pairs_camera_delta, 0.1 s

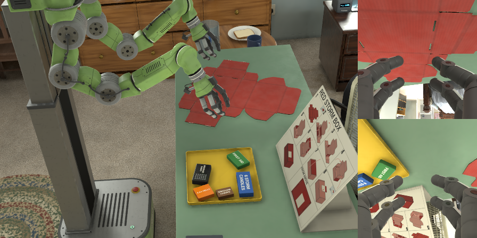R 157 -35 1766, 55 77 32, 37 -57 73, 40, tips 18 -28 147, 18 28 147, -18 28 147, -18 -28 147. L 154 -299 2119, 55 77 32, 37 -57 73, 40, tips 18 28 147, 18 -28 147, -18 -28 147, -18 28 147. Base. Camera 1172, -8 -80 -59

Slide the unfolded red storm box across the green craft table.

R: position x=+0 y=+1 z=-1 rotation rx=+0.2 ry=+0.0 rz=+0.0 grip=-1 thumb thumb_x=+0 thumb_y=+0 thumb_z=+0 index index_x=+0 index_y=+0 index_z=+0 middle middle_x=+0 middle_y=+0 middle_z=+0 ring ring_x=+0 ring_y=+0 ring_z=+0 | L: position x=+0 y=+0 z=-1 rotation rx=+0.1 ry=+0.0 rz=+0.0 grip=+1 thumb thumb_x=+0 thumb_y=+1 thumb_z=+0 index index_x=+0 index_y=+0 index_z=+0 middle middle_x=+0 middle_y=+0 middle_z=+0 ring ring_x=+0 ring_y=+0 ring_z=+0 | base forward=+4 left=+46 turn_left=+0.0
